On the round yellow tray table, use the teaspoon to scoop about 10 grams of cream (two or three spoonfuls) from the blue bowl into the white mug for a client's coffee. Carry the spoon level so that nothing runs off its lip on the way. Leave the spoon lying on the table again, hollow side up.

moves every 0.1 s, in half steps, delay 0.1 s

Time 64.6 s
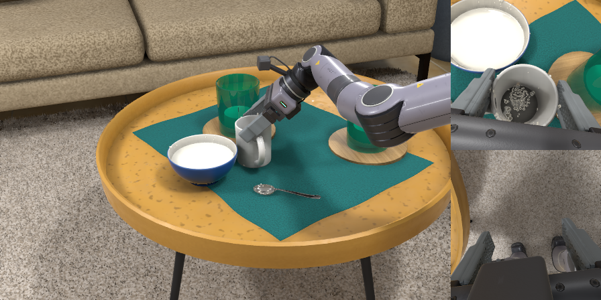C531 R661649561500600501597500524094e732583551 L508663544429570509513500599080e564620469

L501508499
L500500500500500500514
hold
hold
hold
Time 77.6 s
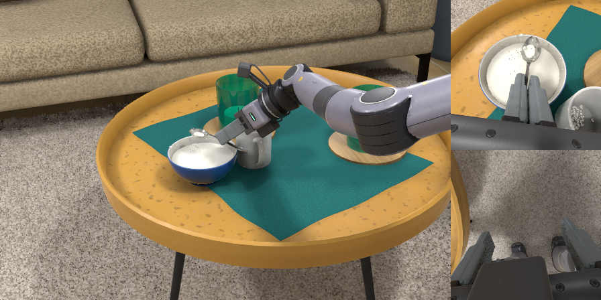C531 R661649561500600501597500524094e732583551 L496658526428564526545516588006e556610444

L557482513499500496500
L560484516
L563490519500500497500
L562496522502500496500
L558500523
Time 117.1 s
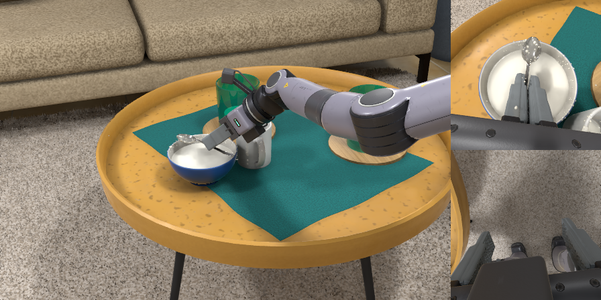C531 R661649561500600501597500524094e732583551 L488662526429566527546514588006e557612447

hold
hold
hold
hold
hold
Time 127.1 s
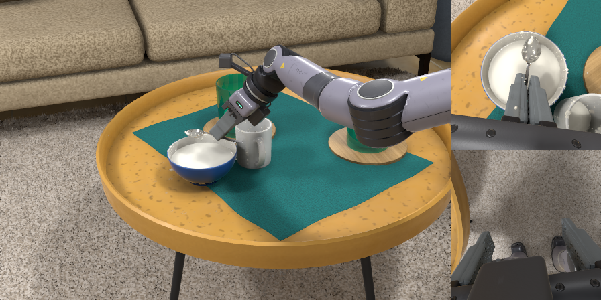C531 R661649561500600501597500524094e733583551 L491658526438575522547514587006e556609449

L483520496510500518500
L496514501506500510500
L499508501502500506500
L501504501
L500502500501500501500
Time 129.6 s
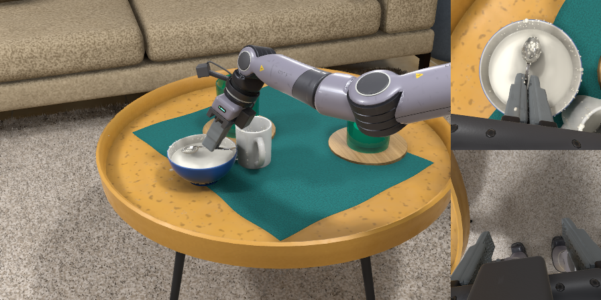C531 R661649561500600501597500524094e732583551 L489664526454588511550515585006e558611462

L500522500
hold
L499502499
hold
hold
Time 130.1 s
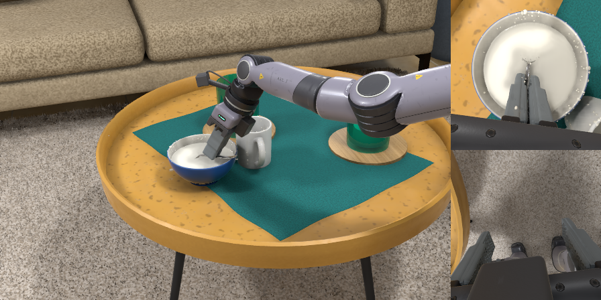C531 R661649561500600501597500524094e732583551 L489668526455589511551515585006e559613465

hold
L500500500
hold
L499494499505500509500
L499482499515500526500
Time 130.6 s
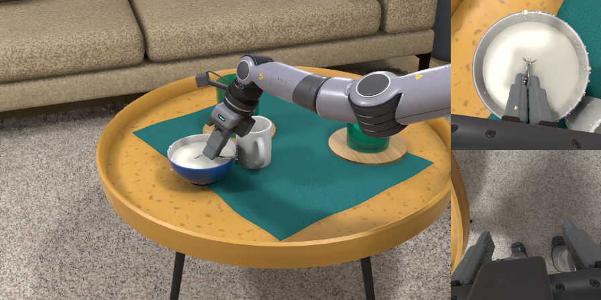C531 R661649561500600501597500524094e732583551 L489668526455589511551515585006e559613464

L503472497523500541500
L506472500523502541500
L506478500519502534500
L501486501513500521500
L501492501506500510500
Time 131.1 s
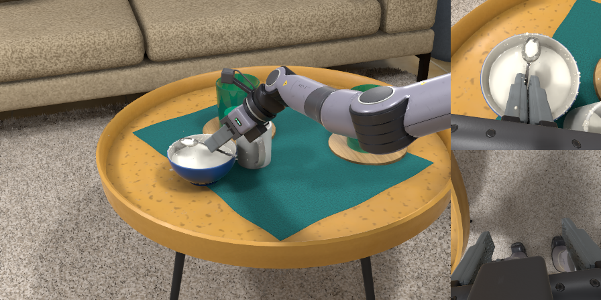C531 R661649561500600501597500524094e732583551 L490663525432569524546515587006e557611448

L501496501502500506500
L504498502501500504500
L511494501498500504500
L520488501
L531482505
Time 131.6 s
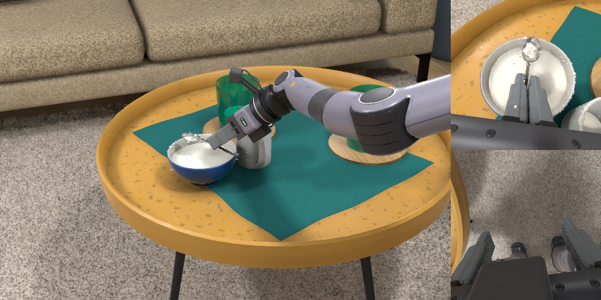C531 R661649561500600501597500524094e732583551 L491661526427564526545516588006e556610446

L541478507499500499500
L552476510500500497500
L560478514499500496500
L566484517499500496500
L570488521500500494500
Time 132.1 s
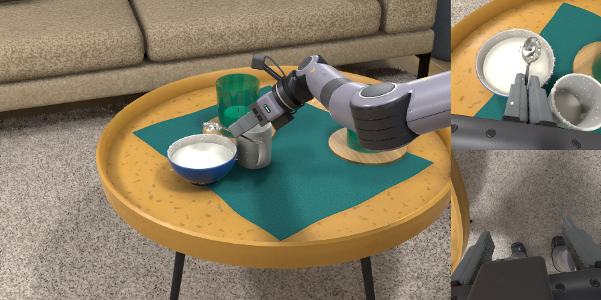C531 R661649561500600501597500524094e732583551 L504655528429565525546516588006e556608444

L568494525502500496500
L564498527502500496500
L557500525503500497500
L547500523
L536500519
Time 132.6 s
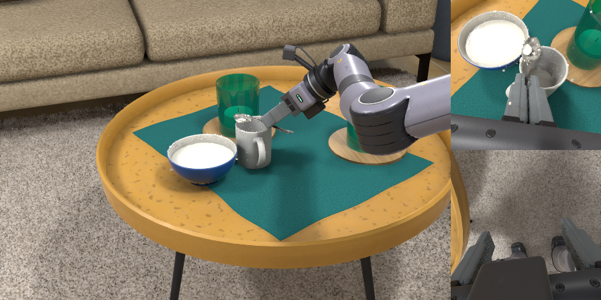C531 R661649561500600501597500524094e732583551 L520654534431567526546513588006e557611447

L526502514
L516500510500500494500
L507500505499500487500
L501496501500500473500
L501496501502498460500
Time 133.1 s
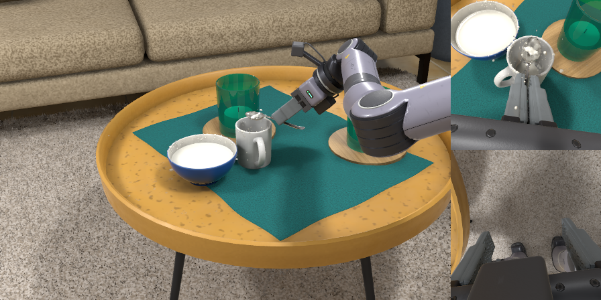C531 R661649561500600501597500524094e732583551 L525654537435571526547510588006e557613450

L499492501504496451500
L499494501506494449500
L497494503504492451500e503506519
L498496504503490452500
L497496505502488451500
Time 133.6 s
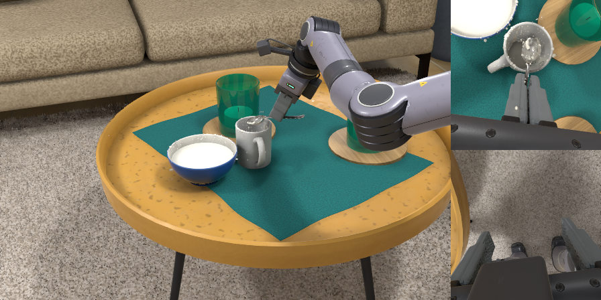C531 R661649561500600501597500524094e733583551 L525652537469591527542488590006e557611452

L494494505503486455500
L496494504502488463500
L497496503500492476500
L499498501499496487500
hold
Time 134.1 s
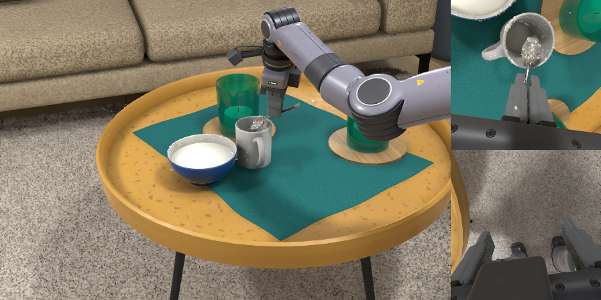C531 R661649561500600501597500524094e732583551 L524651538498597526527476593006e558612461

hold
hold
hold
hold
L497502500
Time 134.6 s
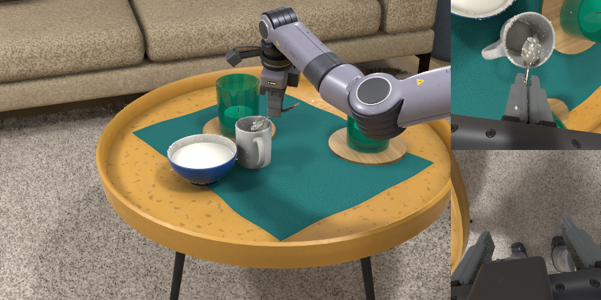C531 R661649561500600501597500524094e732583551 L524651538498597526527475593006e558612461

hold
hold
hold
hold
L501496499501500504500
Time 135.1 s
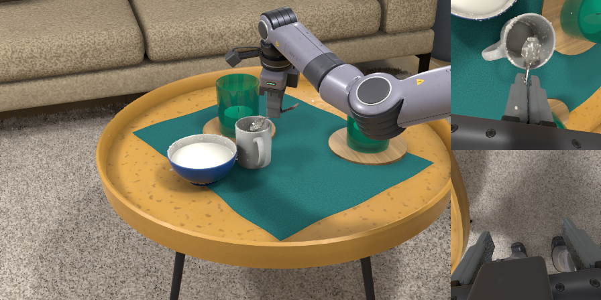C531 R661649561500600501597500524094e732583551 L523652538498597526527475593006e558612462

L501494499502502509500
L503490497503504519500
L506488498504506526500
L507486496505504530500
L507488496505498530500
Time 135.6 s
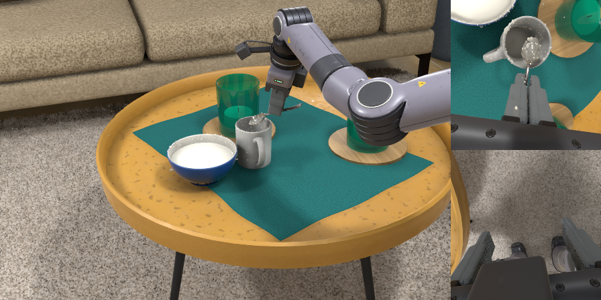C531 R661649561500600501597500524094e732583551 L525649538485595529533477592006e557612456

L512492495504488531500
L516500494501478531500
L519508488500470530500
L521514481498464531500
L522516473495462534500
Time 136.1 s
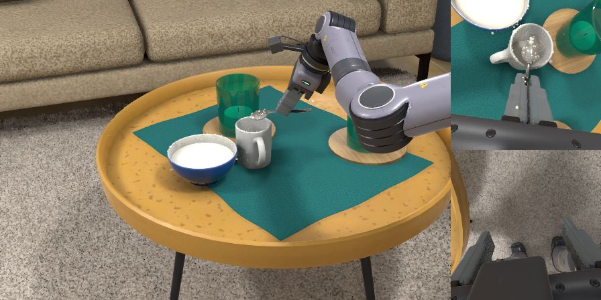C531 R661649561500600501597500524094e732583551 L528649536458587526525483595006e557611450

L522514467494460532500
L521512463491458526500
L521508460492458521500
L518506457493458514500
L517504459495458507500
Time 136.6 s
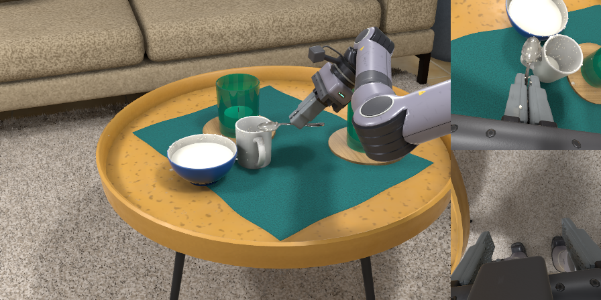C531 R661649561500600501597500524094e732583551 L534652526431572499489491599006e560618455

L514502461499460501500e506508519
L512500465500464500500e489472515
L511502464500464500500e474432513
L510508460500460500500e474422513
L507516454500456500500e482438510
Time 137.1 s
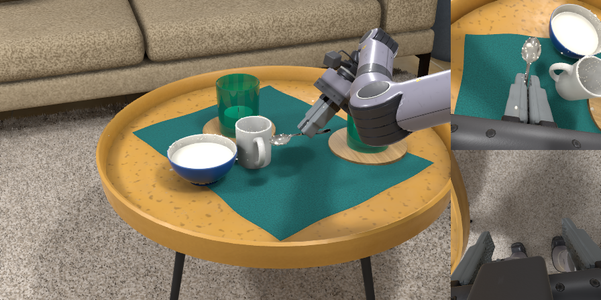C531 R661649561500600501597500524094e733583551 L537653516434571475457492590006e559614459

L507522454500456500500e491460511
L505528461500456500500e496478511
L503534470500458497500e502496514
L498540480501458499500e507510520
L494542487500458500500
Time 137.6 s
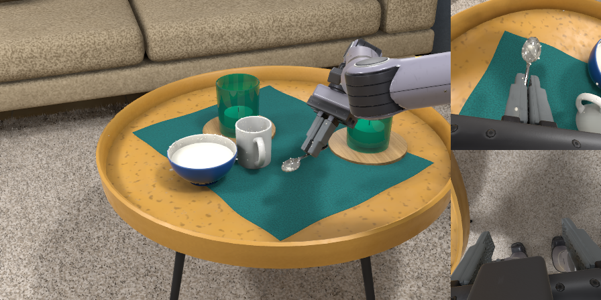C531 R661649561500600501597500524094e732583551 L538660507449571451426492567006e557605463

L489544494500458500500
L487544501500458500500
L484542503500460500500
L484542506500460500500
L484540506501466501500
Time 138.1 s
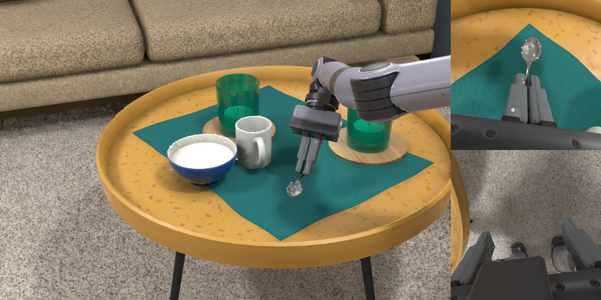C531 R661649561500600501597500524094e732583551 L535671506471571436406493534006e561611472

L487536503501474501500
L490530501501484501500
L494524500
L499518501500498500500
L500512500
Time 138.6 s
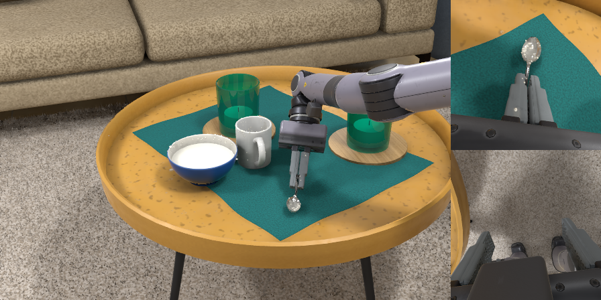C531 R661649561500600501597500524094e732583551 L533679507482571432402492518006e567615480

L500506500
hold
hold
hold
hold
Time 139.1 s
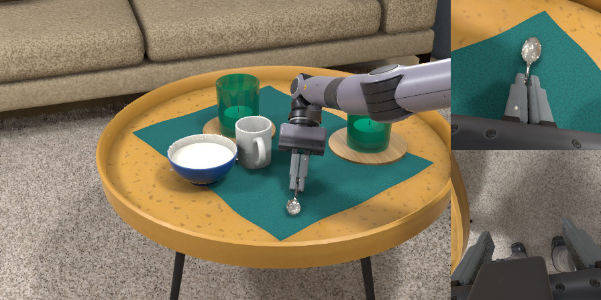C531 R661649561500600501597500524094e732583551 L533680507483571432402493517006e568616481

hold
hold
hold
L501500501
hold
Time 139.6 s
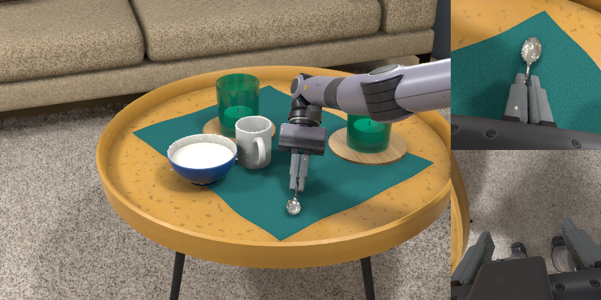C531 R661649561500600501597500524094e732583551 L533680507483571432402493517006e568616481

hold
hold
hold
hold
hold
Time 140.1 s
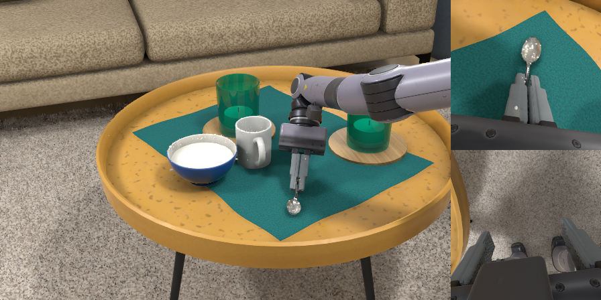C531 R661649561500600501597500524094e732583551 L533680507483571432402493517006e568616482

hold
hold
hold
hold
hold
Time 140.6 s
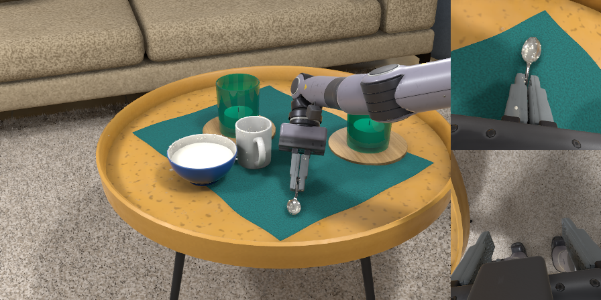C531 R661649561500600501597500524094e732583551 L533680507483571432402493517006e568616482

hold
hold
hold
hold
hold
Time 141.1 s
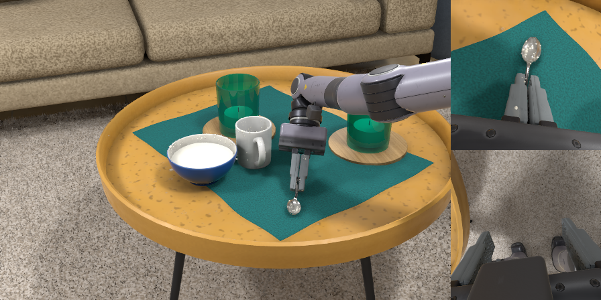C531 R661649561500600501597500524094e732583551 L533680507483571432402493517006e568616482

hold
L500502500
L500506500
L500510500
L500510500
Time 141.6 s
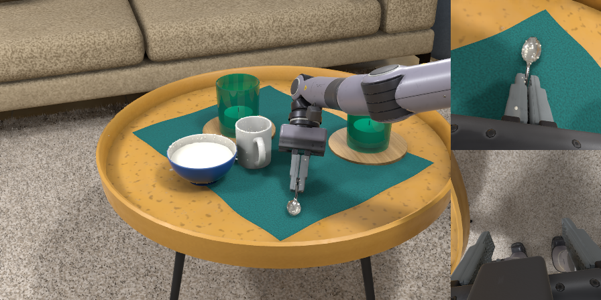C531 R661649561500600501597500524094e732583551 L533681507483571432402493517006e568616482

L500500500
hold
hold
hold
hold
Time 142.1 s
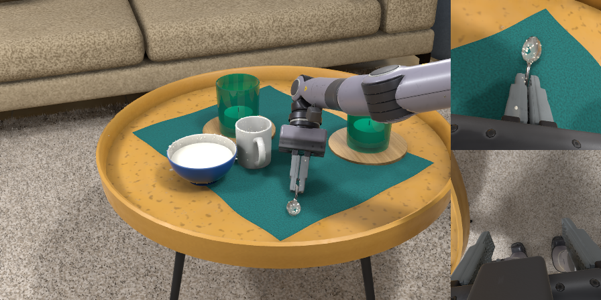C531 R661649561500600501597500524094e732583551 L533681507483571432402492517006e568617482

hold
L500500500500500500518
hold
hold
hold
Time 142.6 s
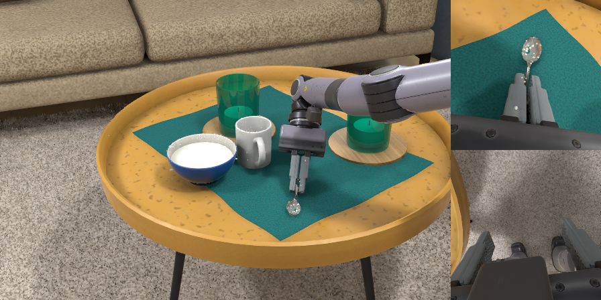C531 R661649561500600501597500524094e732583551 L533681507482571432402492517022e568617482

hold
hold
hold
hold
hold
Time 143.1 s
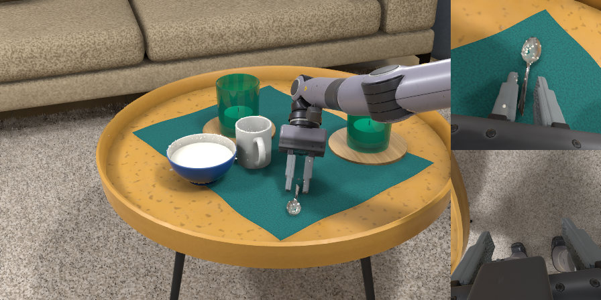C531 R661649561500600501597500524094e732583551 L533681507483571432402492517024e568617482

hold
hold
hold
hold
hold
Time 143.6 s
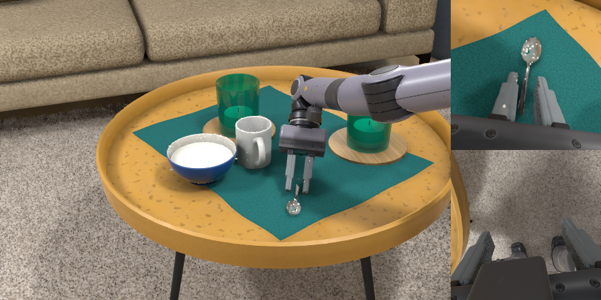C531 R661649561500600501597500524094e732583551 L533681507483571432402492517024e568617482

hold
hold
hold
hold
hold
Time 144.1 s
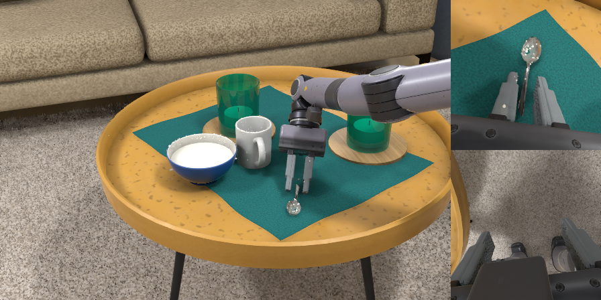C531 R661649561500600501597500524094e732583551 L533681507483571432402492517024e568617482

hold
L500496500
L500488500
L500474500
L500464500500504500540
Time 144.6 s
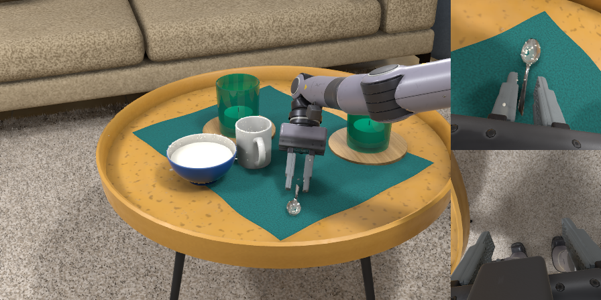C531 R661649561500600501597500524094e732583551 L533680507482571432402492517024e568616482

L497454500500514500540
L496448501499524499540
L494444502499532499540
L494444502499536499537
L494444502499538499500e475462466
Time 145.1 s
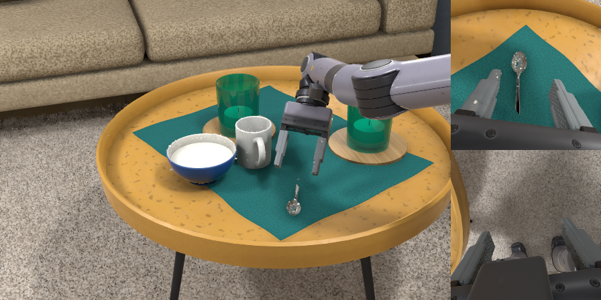C531 R661649561500600501597500524094e732583551 L532667507470571436407493536080e562611475

L493446507496540498500e480462472
L488450513496540498500
L485460519499540499500
L478470530499540499500
L475482538497540500500
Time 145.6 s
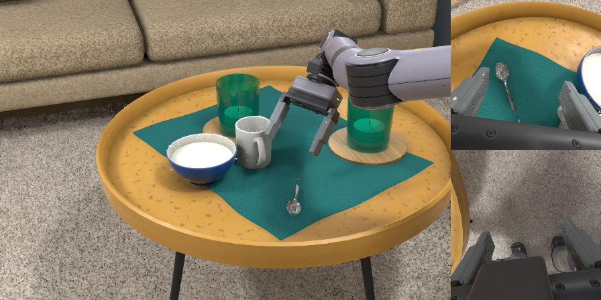C531 R661649561500600501597500524094e732583551 L529654510450571450425495566094e557603467

L469492546497540500500
L464498550499540499500
L464498553499540499500
L465500555497540500500
L467500556497540500500
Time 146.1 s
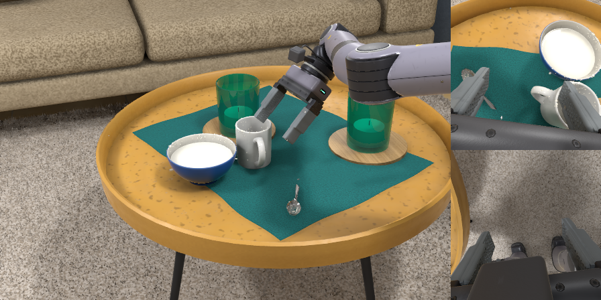C531 R661649561500600501597500524094e732583551 L521653523436570469454497589094e557601469

L465502555499540501500
L465504555499540501500
L467508553499540501500
L470510551500540500500
L475512544500540500500
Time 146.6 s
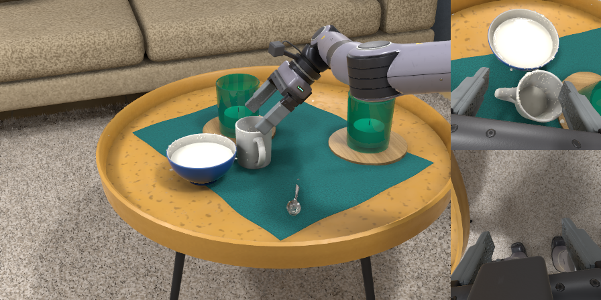C531 R661649561500600501597500524094e732583551 L512654537429569492487499599094e558601471

L481514533497536500500
L487512525499530501500
L492510515500518500500
L497508505500508500500
L499504501
